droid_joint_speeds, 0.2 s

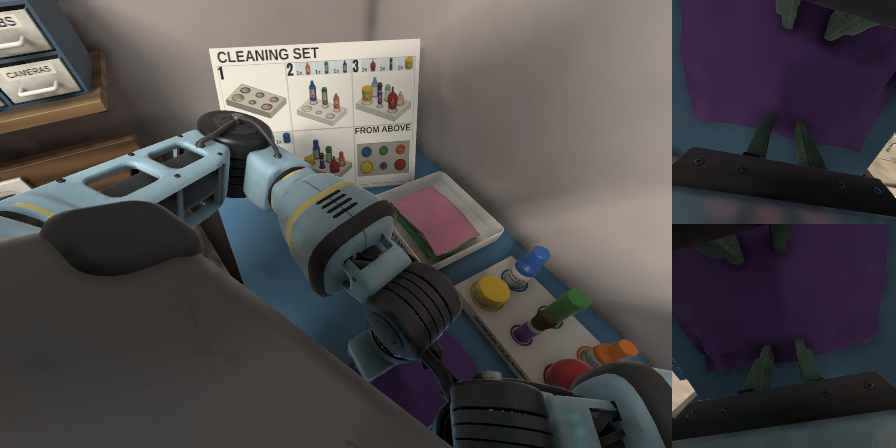R joints 111 19 -108 134 69 -81 55, 273 -54 -4, 1 0 -100, 90 -44 1, 31. L joints 102 23 -96 126 69 -89 -11, 323 50 -4, 0 0 -100, -90 44 0, 31. Torso joints 368. Base. Head 36 52. Camera 188 44 483, 50 36 -79, 59 -81 0

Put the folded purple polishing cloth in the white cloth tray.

[-0.03, 0.01, -0.04, -0.02, -0.06, 0.02, -0.01, 0.72, -0.02, 0.01, -0.02, -0.02, -0.03, 0.02, -0.02, 0.72, 0.000, 0.000, 0.000, 0.00, 0.00, 0.00]
